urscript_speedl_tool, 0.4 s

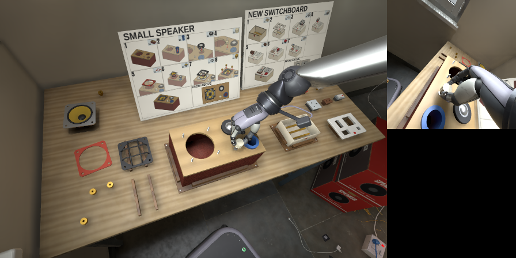R 174 471 253, 4 97 -26, -98 -1 -18, 9, tips 13 25 104, 13 55 105, 5 38 53, -9 36 47. Base. Camera 630, 8 85 52, 100 -9 0

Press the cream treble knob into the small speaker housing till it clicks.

speedl(in_tool([-0.002, 0.003, 0.009, 0.01, -0.02, 0.00]), a=5)
rq_move(255)
set_thumb([0.000, 0.000, 0.000])
set_index([0.000, 0.000, 0.000])
set_middle([0.000, 0.000, 0.000])
set_ring([0.000, 0.000, 0.000])
set_base([0.000, 0.000, 0.000])
